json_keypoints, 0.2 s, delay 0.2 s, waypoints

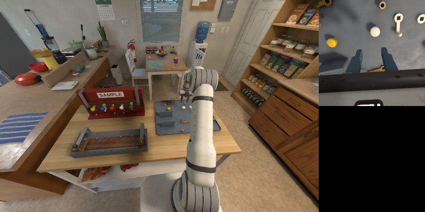R 693 -163 126, 0 0 -100, -18 -98 0, 40. Base. Camera 6 140 731, 73 -9 -68, -12 -99 0
{"arm": {"points": [693.3, -163.9, 246.3, 698.7, -134.0, 126.5, 688.0, -192.8, 126.2]}, "base": [0.0, 0.0, 0.000]}

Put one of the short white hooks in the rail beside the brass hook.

{"arm": {"points": [725.8, -251.0, 202.1, 732.0, -221.5, 82.1, 719.8, -280.0, 82.0]}, "base": [0.9, 0.0, 0.000]}
